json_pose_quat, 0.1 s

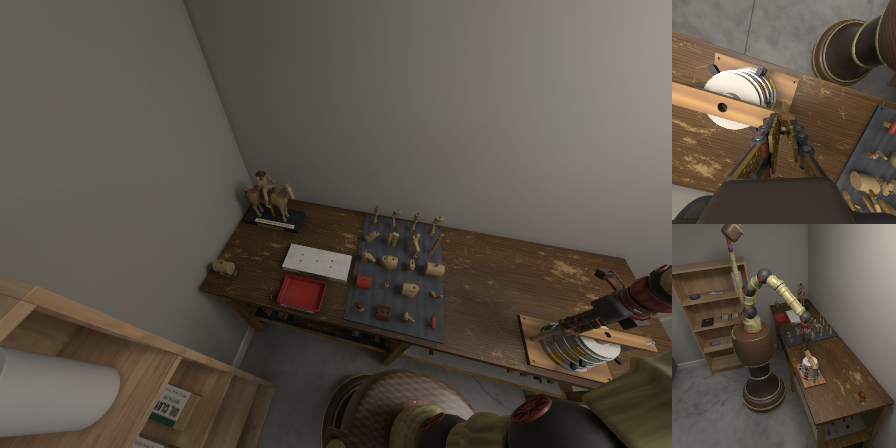R 424 -409 1032, 0 0 -100, -36 93 0, 15. Base. Head 16 52. Camera 47 207 1767, 59 17 -79, 27 -96 0
{"arm": {"position": [0.424, -0.409, 1.032], "rotation": [0.000, -0.185, 0.983, -0.001], "gripper": 0.015}, "base": [0.000, 0.000, 0.000], "head": [0.272, 0.909]}

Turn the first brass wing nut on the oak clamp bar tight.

{"arm": {"position": [0.425, -0.409, 1.033], "rotation": [0.000, -0.171, 0.985, 0.000], "gripper": 0.036}}
